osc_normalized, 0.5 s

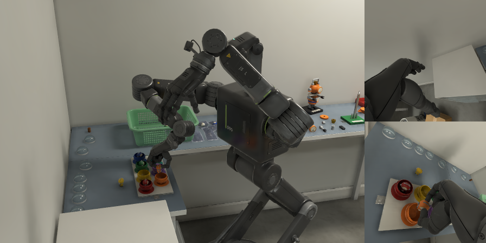R 343 -188 82, 0 0 -100, 72 -70 0, 8, tips 18 31 106, 18 63 108, 7 45 66, -10 42 58, -21 41 53. L 484 199 517, 0 0 -100, -100 0 0, 96, tips 15 12 123, 21 -106 124, 4 -106 125, -13 -107 122, -28 -104 102. Base. Camera 1013 1034 952, -49 -76 -42, -84 54 0

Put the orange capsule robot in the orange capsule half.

[-0.033, 0.003, -0.037, -0.002, -0.009, -0.028, 1.00, 0.000, 0.000, 0.000, 0.000, 0.000, 0.000, 0.000, 0.000, 0.000, 0.000, 0.000, 0.000, 0.000, 0.000, 0.000, 0.002, 0.003, -0.001, 0.000, 0.000, 0.000, -1.00, 0.000, 0.000, 0.000, 0.000, 0.000, 0.000, 0.000, 0.000, 0.000, 0.000, 0.000, 0.000, 0.000, 0.000, 0.000, 0.000, 0.000, 0.000]
